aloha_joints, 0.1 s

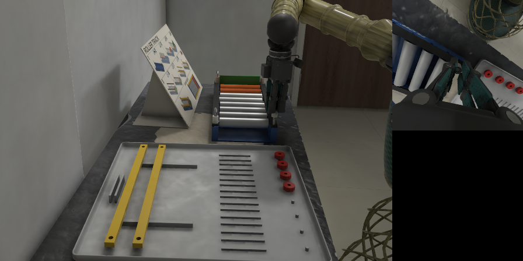R joints 110 63 81 141 -78 -88 -112, 465 -209 877, 0 0 -100, -16 99 0, 12. Torso joints 480. Base. Camera 720 989 1335, -1 -91 -41, -100 1 1
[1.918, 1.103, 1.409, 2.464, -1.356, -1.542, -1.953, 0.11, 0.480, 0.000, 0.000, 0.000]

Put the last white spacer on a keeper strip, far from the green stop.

[1.901, 1.102, 1.388, 2.471, -1.389, -1.524, -1.948, 0.00, 0.480, 0.000, 0.000, 0.000]
